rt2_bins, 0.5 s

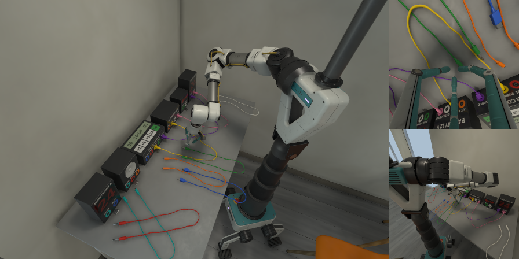R 391 -284 64, 8 -21 -97, 98 -14 11, 25, tips 0 -19 200, 16 9 199, -16 10 200. Base. Camera 576 498 1029, -18 -66 -73, -98 22 4

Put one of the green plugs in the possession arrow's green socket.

0 126 134 97 157 134 129 219 128 128 128 128 128 128 128 128 128 128 128 128
